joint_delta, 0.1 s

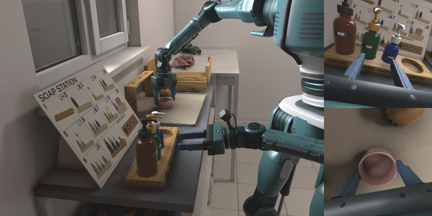R joints 55 91 -89 93 -92 55 80, 308 -553 878, 0 -1 -100, -98 -20 0, 79. L joints 9 14 -62 97 115 32 83, 430 -77 912, 86 -50 -12, -50 -86 2, 58. Torso joints 491. Base. Camera 749 650 1315, -31 -88 -35, -94 35 -5

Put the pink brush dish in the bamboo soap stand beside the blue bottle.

R505510508513499513504490 L500500500501499500501500
